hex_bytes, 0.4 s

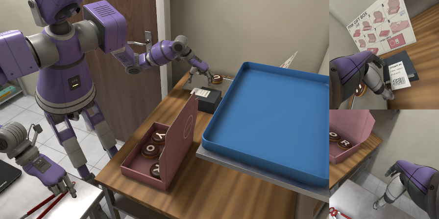R -350 663 463, 0 100 0, 89 0 -46, 58, tips 15 -3 125, 15 97 125, 6 43 74, -10 40 66. L 153 698 1113, 0 100 -1, -98 0 22, 85, tips 15 3 124, 24 -96 125, 7 -96 125, -10 -40 66. Base. Camera 818, -3 62 79, 100 4 0

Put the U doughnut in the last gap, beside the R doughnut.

8008008008008008006688008008008008008008008008008008008003D763280080780620B1DC800800800800800800800800800800800800800800800
